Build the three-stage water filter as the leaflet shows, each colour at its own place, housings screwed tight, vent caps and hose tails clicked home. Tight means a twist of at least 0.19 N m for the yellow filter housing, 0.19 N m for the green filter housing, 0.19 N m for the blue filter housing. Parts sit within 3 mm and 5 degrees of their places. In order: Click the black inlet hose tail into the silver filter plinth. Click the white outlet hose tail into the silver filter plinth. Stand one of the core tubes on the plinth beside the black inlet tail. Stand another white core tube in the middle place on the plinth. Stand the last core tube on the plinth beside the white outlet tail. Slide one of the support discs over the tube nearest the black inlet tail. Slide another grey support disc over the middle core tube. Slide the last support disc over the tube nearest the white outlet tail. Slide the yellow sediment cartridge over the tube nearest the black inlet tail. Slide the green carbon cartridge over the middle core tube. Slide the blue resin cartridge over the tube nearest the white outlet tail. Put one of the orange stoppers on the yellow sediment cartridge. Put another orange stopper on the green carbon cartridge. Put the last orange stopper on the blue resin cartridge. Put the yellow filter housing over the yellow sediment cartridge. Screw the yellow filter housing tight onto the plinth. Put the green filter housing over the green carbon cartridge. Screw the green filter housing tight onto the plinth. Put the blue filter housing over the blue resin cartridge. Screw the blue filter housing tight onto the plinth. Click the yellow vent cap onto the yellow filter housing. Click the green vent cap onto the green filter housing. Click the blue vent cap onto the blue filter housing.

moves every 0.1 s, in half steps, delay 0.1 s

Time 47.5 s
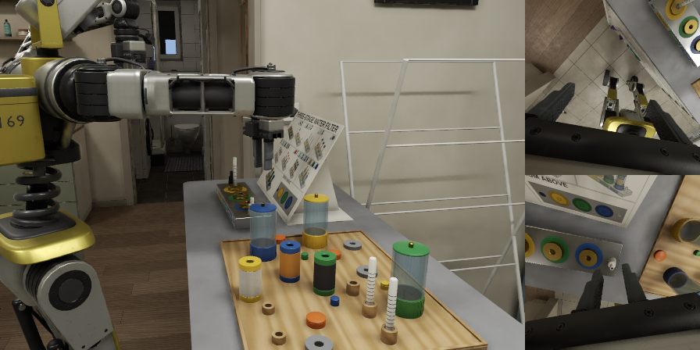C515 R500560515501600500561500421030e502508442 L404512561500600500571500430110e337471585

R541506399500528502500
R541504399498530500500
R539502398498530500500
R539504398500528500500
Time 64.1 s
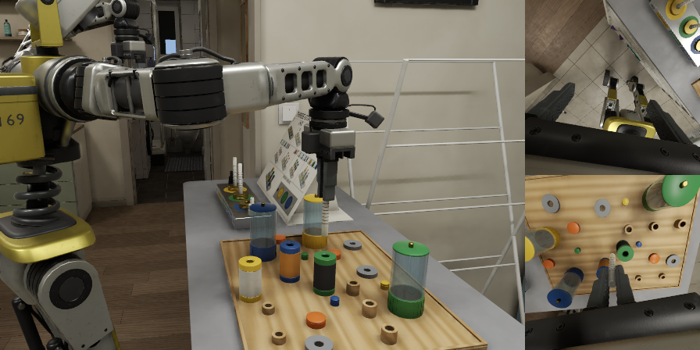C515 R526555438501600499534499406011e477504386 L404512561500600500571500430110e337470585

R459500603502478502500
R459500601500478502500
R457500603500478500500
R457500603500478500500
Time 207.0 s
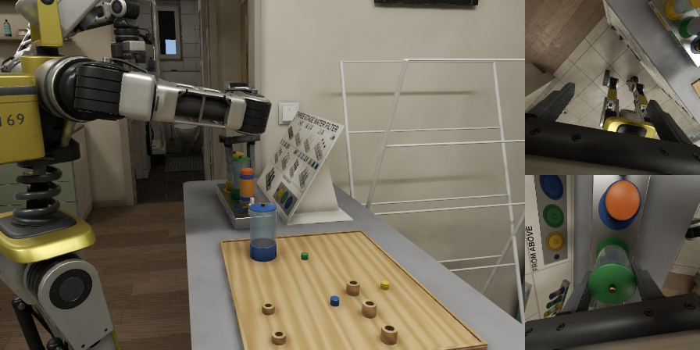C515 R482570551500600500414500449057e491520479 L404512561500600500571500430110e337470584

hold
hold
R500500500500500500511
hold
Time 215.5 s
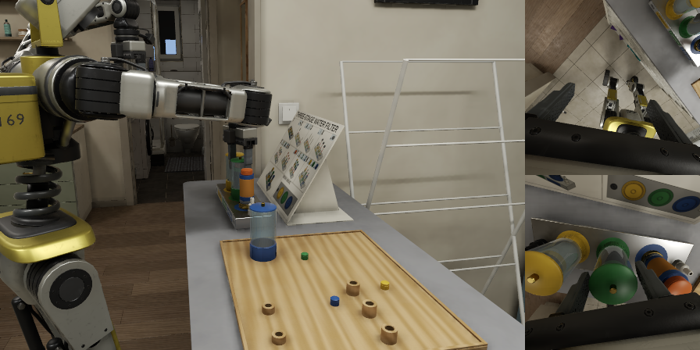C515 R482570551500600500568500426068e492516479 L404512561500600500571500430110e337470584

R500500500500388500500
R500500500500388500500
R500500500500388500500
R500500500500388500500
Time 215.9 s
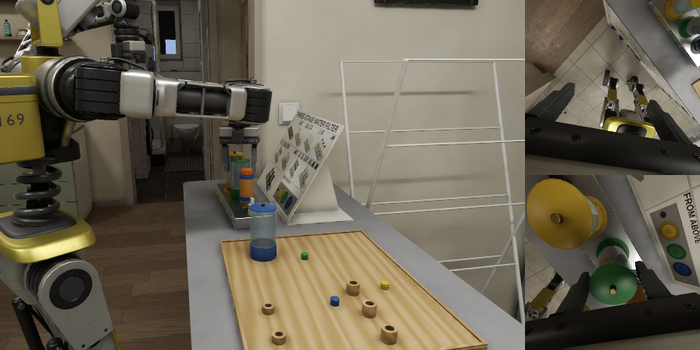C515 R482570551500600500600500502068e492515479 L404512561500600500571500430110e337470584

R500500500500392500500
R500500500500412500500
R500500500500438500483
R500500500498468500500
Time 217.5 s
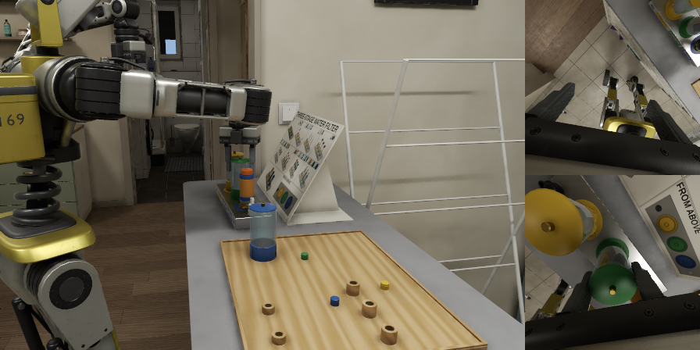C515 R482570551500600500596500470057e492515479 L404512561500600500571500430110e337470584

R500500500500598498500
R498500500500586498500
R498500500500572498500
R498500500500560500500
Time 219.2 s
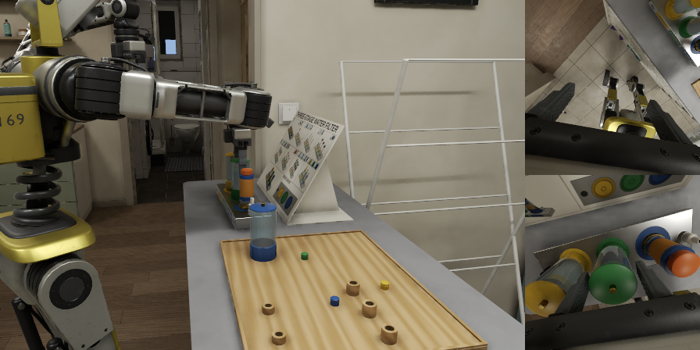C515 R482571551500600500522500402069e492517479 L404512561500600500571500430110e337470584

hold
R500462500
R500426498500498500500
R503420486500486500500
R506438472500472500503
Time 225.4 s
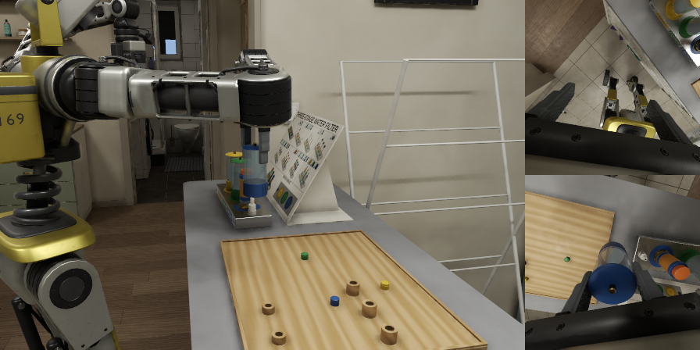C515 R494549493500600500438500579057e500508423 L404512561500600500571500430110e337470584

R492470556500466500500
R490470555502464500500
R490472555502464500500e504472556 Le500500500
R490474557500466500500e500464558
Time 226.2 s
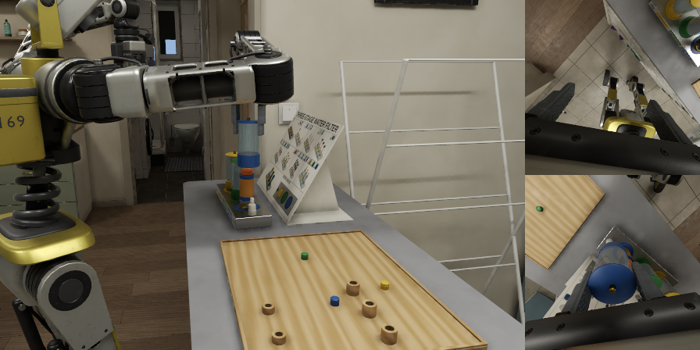C515 R489537518500600499407500536057e502501449 L404512561500600500571500430110e337470584

R493510548502480498500
R493518538500490498500
R495512522
R499504508
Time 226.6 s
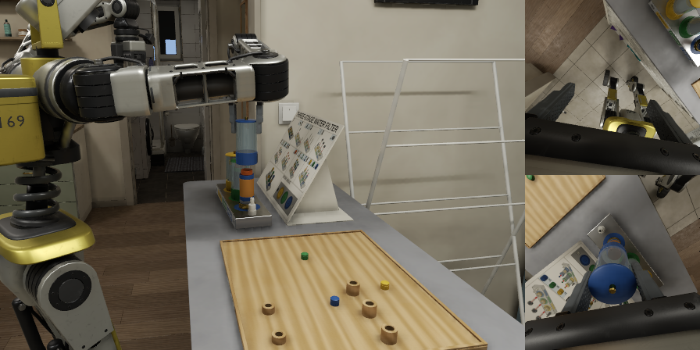C515 R488539528500600500402500521057e500501459 L404512561500600500571500430110e337470584

hold
R500500498
R500502498
R500518500
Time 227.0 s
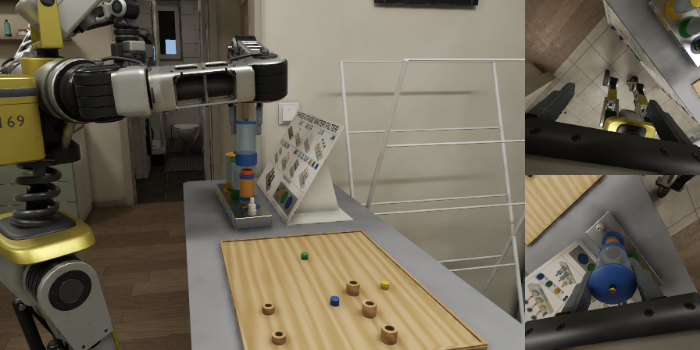C515 R487540529500600500402500521057e500501460 L404512561500600500571500430110e337470584

R498538500
R498554498
R500562498
R500566500
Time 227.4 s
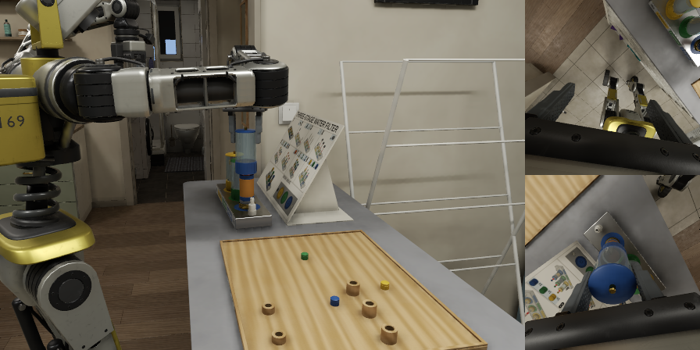C515 R487547529500600500402501521057e500505459 L404512561500600500571500430110e337470584

R500568500
R500564500
R500556500
R500542500
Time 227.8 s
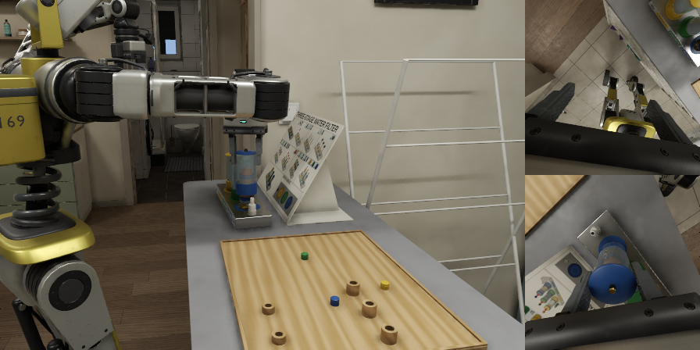C515 R487562529500600499402500521057e501511458 L404512561500600500571500430110e337470584

R500528500
R500512500
R498502498500500502500
hold
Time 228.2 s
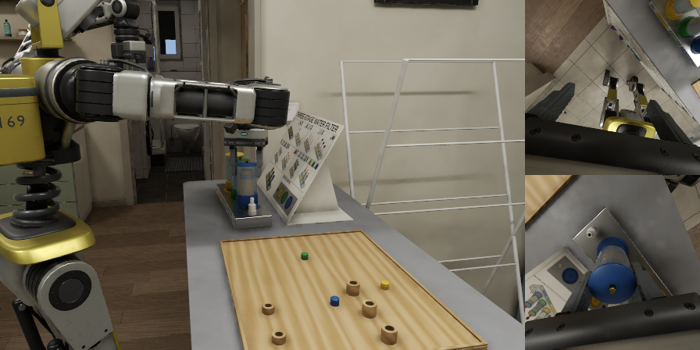C515 R488568529500600500402500521057e500514458 L404512561500600500571500430110e337470584

hold
hold
R498502498500548500500
R500504500500594500500
R500504500500612500500
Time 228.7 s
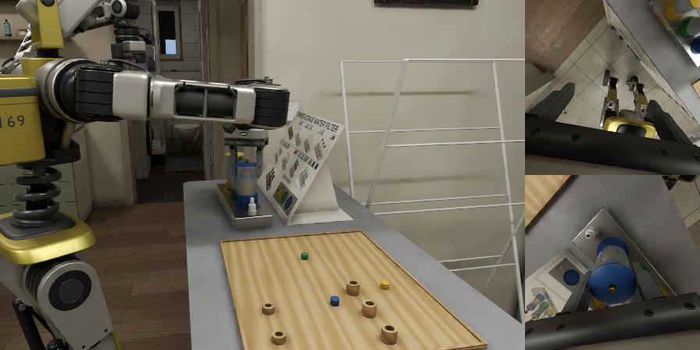C515 R488568529500600500406500534057e500514458 L404512561500600500571500430110e337470584

R500504500500614500500
R498504500500614500500
R498504500500614500500
R500504500500614500500
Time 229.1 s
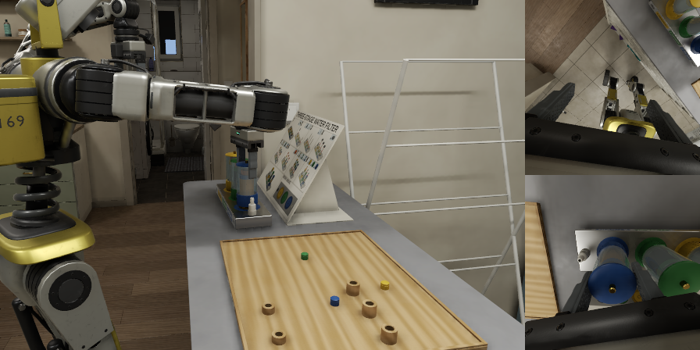C515 R488568529500600500462500593057e500516458 L404512561500600500571500430110e337470584

R500504500500616500500e500502498
R500504500500616500500
R500504500500614498500
R500504500500614498500
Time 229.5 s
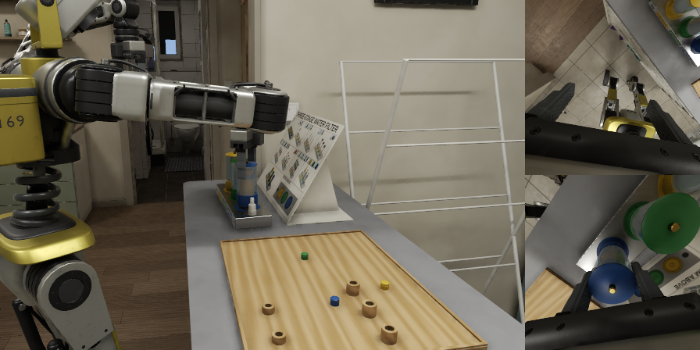C515 R488568529499600500545500589057e500516458 L404512561500600500571500430110e337470584

R500504500500614498500
R500504500500614498500
R500504500500616498500
R500504500500616498500
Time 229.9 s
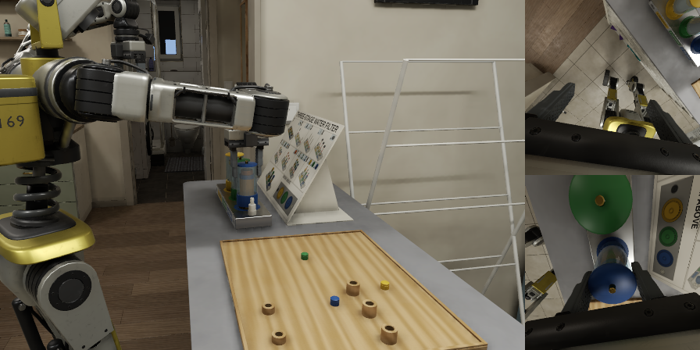C515 R488568529499600500597501525057e500518458 L404512561500600500571500430110e337470584

R500504500500614498500
R500504500500614498500
R500504500500614498500
R500504500500614498500e500500500
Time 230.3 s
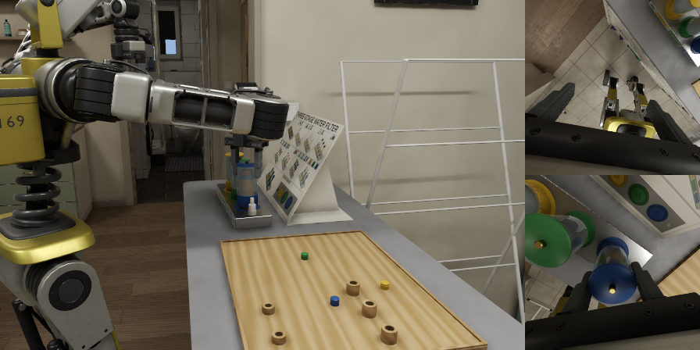C515 R488568529499600500583501444057e500520458 L404512561500600500571500430110e337470584

R500504500498614498500
R500504500498616500500
R500504500500616500500
R500504500500614500500
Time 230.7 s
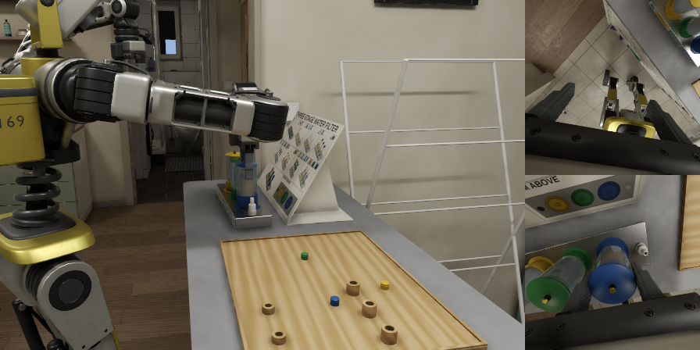C515 R488569529500600501512500401057e499521458 L404512561500600500571500430110e337470584

R500504500500614500500
R500504500500614500500
R500504500500606500500
R500502500500568500500
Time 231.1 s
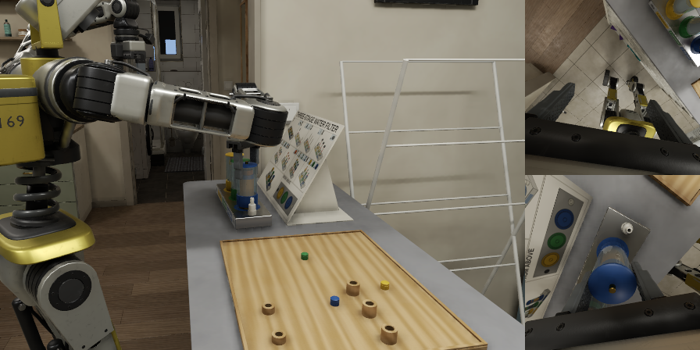C515 R488569529500600500433500425057e499523458 L404512561500600500571500430110e337470584

R500502500500526500500
hold
hold
R500502500500500500511
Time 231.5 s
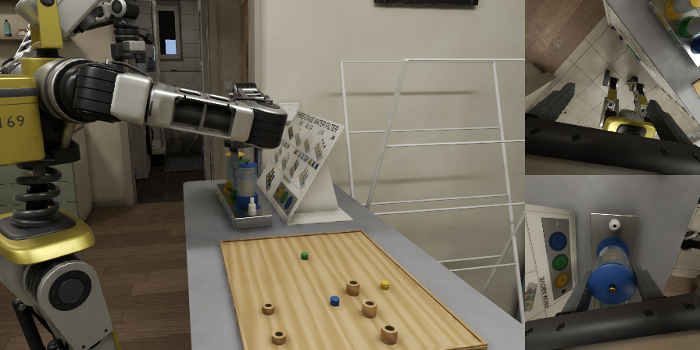C515 R488569529500600500414500449057e499524459 L404512561500600500571500430110e337470584

R500500500500492500500
R500500500500454500500
R500498500500412500500
R500498500500392500500
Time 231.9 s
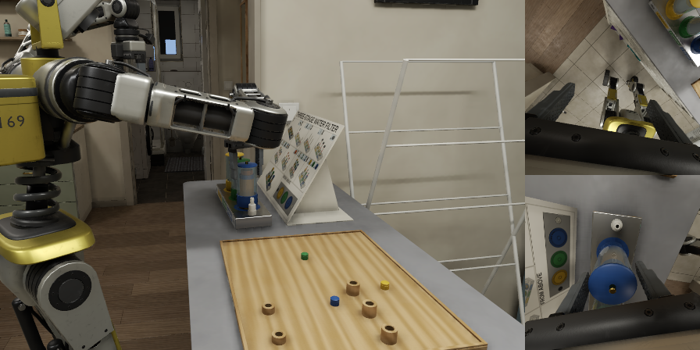C515 R488569529500600500423500437068e499523459 L404512561500600500571500430110e337470584

R500500500500388500500
R500500500500388500500
R500500500500388500500
R500500500498388500500
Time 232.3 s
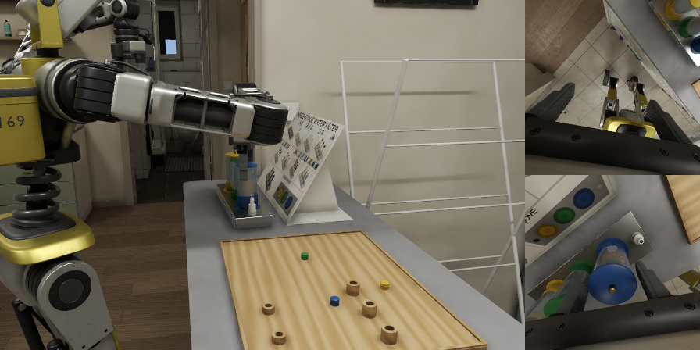C515 R488569529500600500494500400068e499522458 L404512561500600500571500430110e337470584

R500500500498388500500
R500498500500388500500
R500500500500388500500
R500500500500388500500
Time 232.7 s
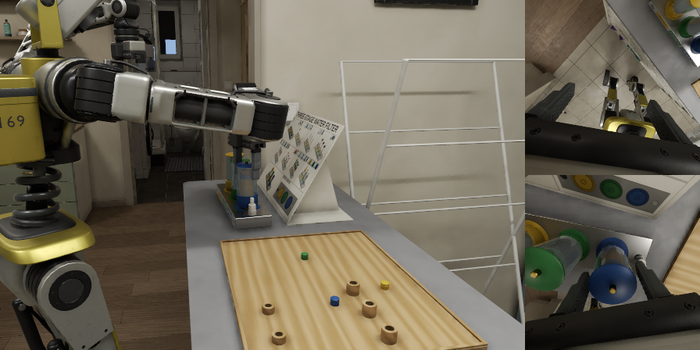C515 R488569529500600500570500429068e500520458 L404512561500600500571500430110e337470584

R500500500500388502500
R500500500500388502500
R500500500500388500500
R500500500500388500500
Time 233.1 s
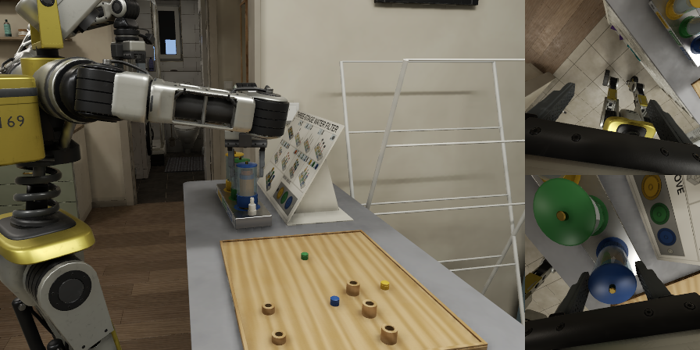C515 R488569529500600500600500505068e500519458 L404512561500600500571500430110e337470584

R500500500500388500500
R500500500500388500500
R500500500500388500500
R500500500500388500500
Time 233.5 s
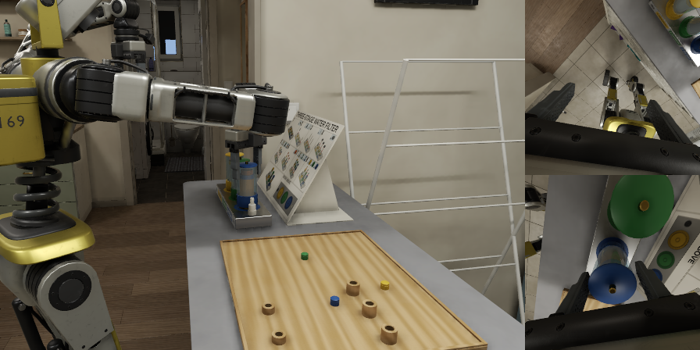C515 R488569529500600500562500578068e500517458 L404512561500600500571500430110e337470584

R500500500500388500500
R500500500498388500500
R500500500498388500500
R500500500500388500500
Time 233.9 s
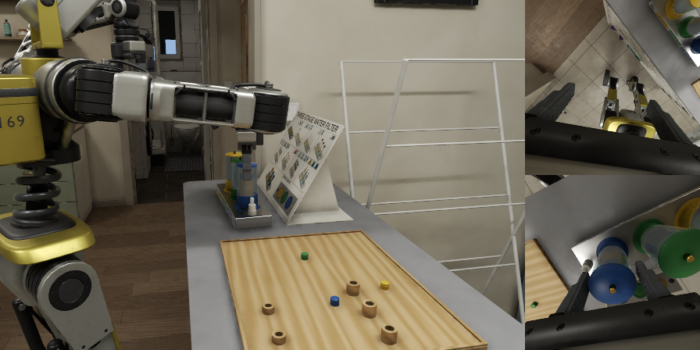C515 R488569529500600500483500599068e500516458 L404512561500600500571500430110e337470584

R500500500500388502500
R500500500500388500500
R500500500500392500500
R500500500500412500500
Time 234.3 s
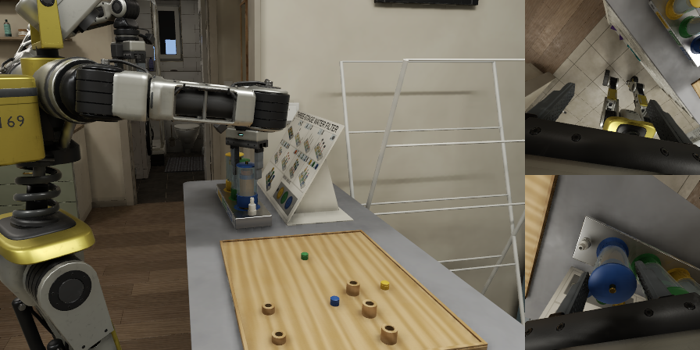C515 R488569529500600500415500553068e500515458 L404512561500600500571500430110e337470584

R500500500500440500483
R500500500500468500500e500492504
hold
hold
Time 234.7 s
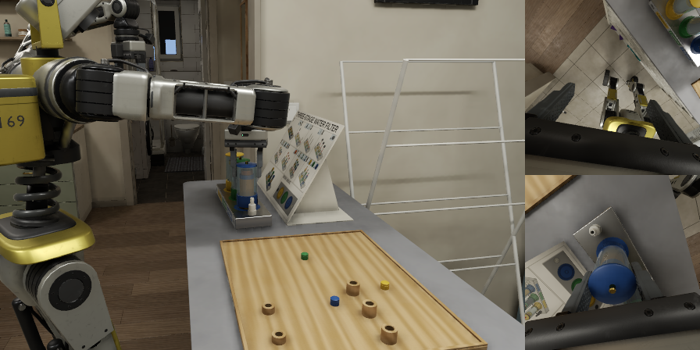C515 R488569529500600500400500507056e500514458 L404512561500600500571500430110e337470584

R500500500500508500494
R500500500500550500500
R500500500500594500500
R500500500500612500500
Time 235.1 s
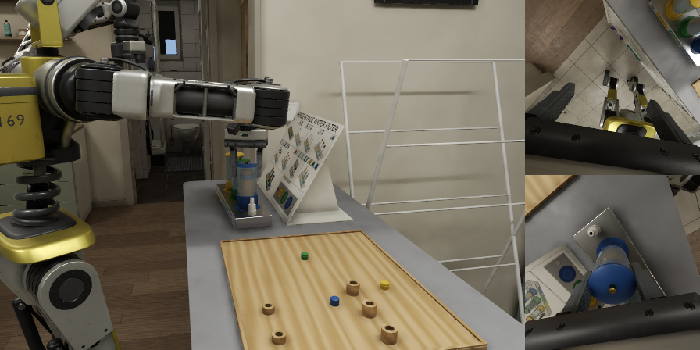C515 R488569529500600500402500522056e500514458 L404512561500600500571500430110e337470584

R500500500500616500500
R500500500500616500500
R500500500500616500500
R500500500500618500500
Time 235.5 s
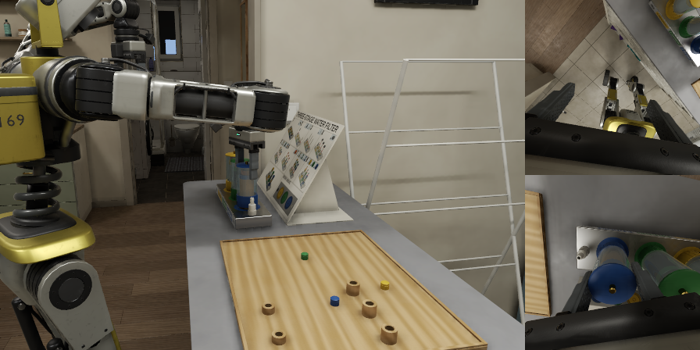C515 R488569529500600500453500588056e500516458 L404512561500600500571500430110e337470584

R500500500500618500500
R500500500500616500500
R500500500500616500500e500500502
R500500500500616500500
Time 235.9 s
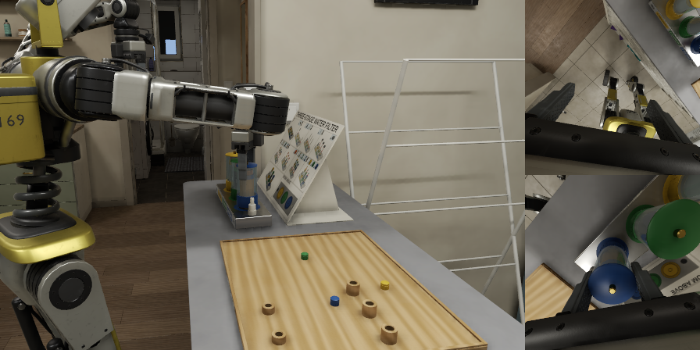C515 R488569529500600500538500593056e500517458 L404512561500600500571500430110e337470584

R500500500500618500500
R500500500500618498500
R500500500500616498500
R500500500500616498500
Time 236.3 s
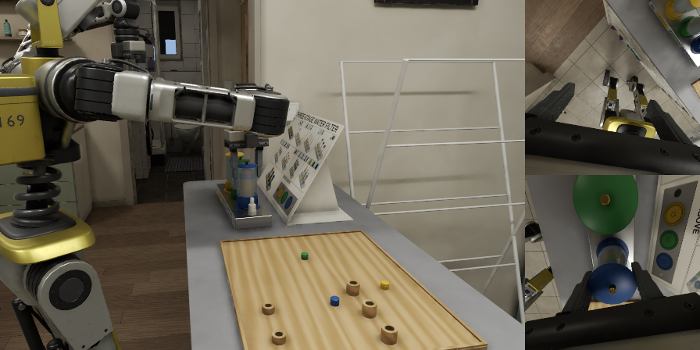C515 R488569529500600500595500530056e500518458 L404512561500600500571500430110e337470584

R500500500500616498500
R500500500500616498500
R500500500500618498500
R500500500500618498500
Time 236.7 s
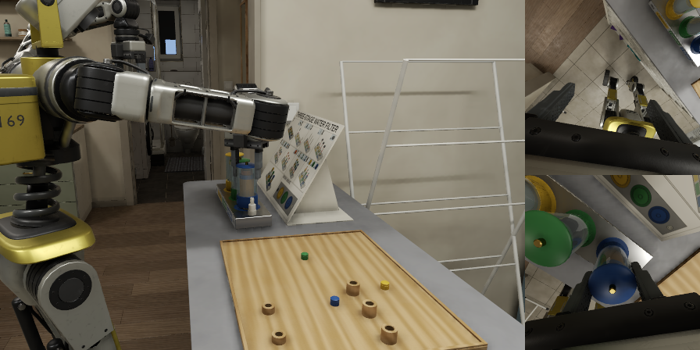C515 R488569529500600500584500446056e500520458 L404512561500600500571500430110e337470584

R500500500500616500500e500500502
R500500500500616500500
R500500500500618500500
R500500500500618500500
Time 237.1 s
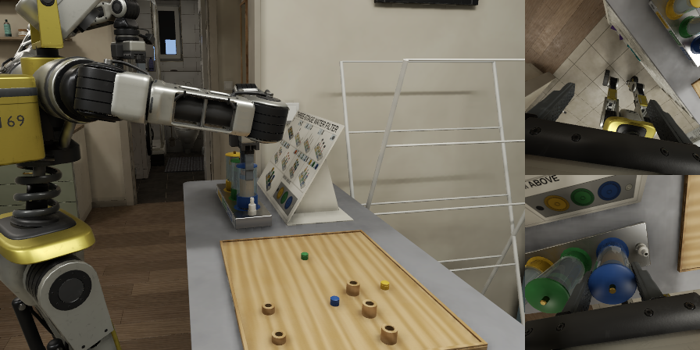C515 R488569529500600500513500401056e499521458 L404512561500600500571500430110e337470584

R500500500500616500500
R500500500500616500500
R500500500500608500500
R500500500500568500500
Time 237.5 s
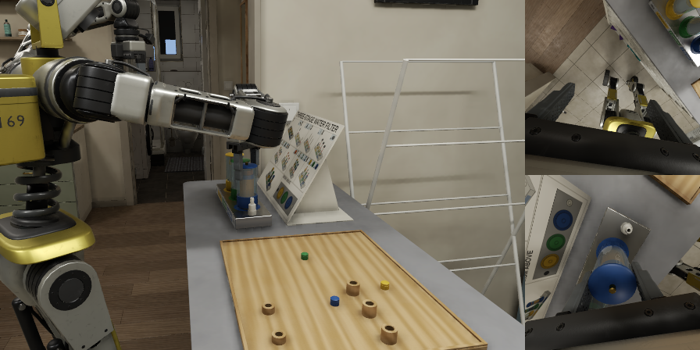C515 R488569529500600500432500427056e499523458 L404512561500600500571500430110e337470584

R500500500500526500500
hold
hold
R500500500500500500512
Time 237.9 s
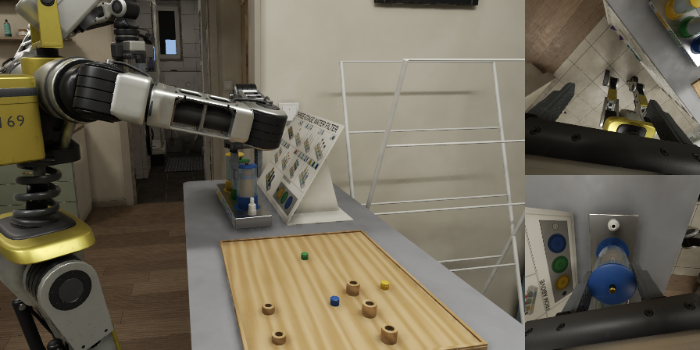C515 R488569529500600500413500451056e499524459 L404512561500600500571500430110e337470584

hold
hold
hold
R500500500500492500500
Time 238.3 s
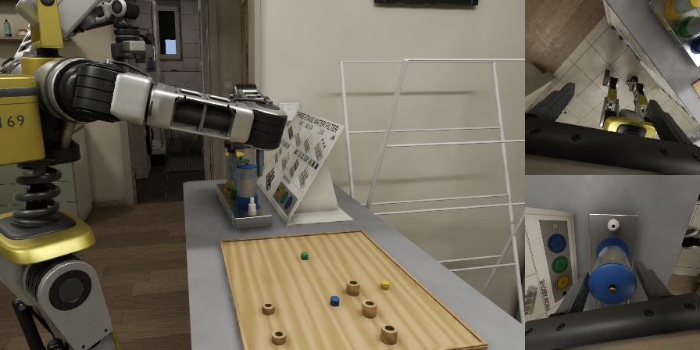C515 R488569529500600500413500451068e499524459 L404512561500600500571500430110e337470584

R500500500500452500500
R500500500500410500500
R500500500500392500500
R500500500500388500500
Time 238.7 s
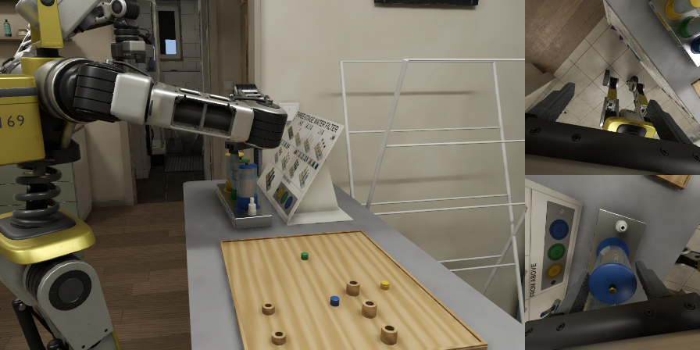C515 R488569529500600500427500431068e499523458 L404512561500600500571500430110e337470584

R500500500500386500500
R500500500500386500500
R500500500500388500500
R500500500500388500500
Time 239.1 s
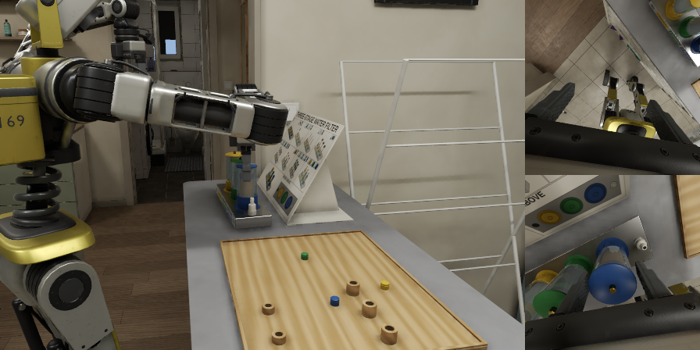C515 R488569529500600500513500401068e499522458 L404512561500600500571500430110e337470584

R500500500500388500500
R500500500500388500500
R500500500500386500500
R500500500500386500500
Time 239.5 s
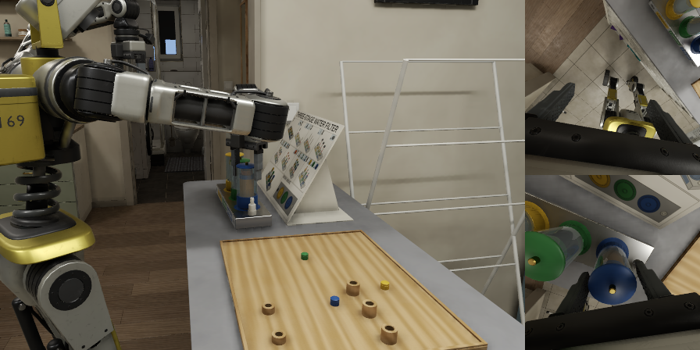C515 R488569529500600500583500444068e500520458 L404512561500600500571500430110e337470584

R500500500500388500500
R500500500500388500500
R500500500500388500500
R500500500498388500500
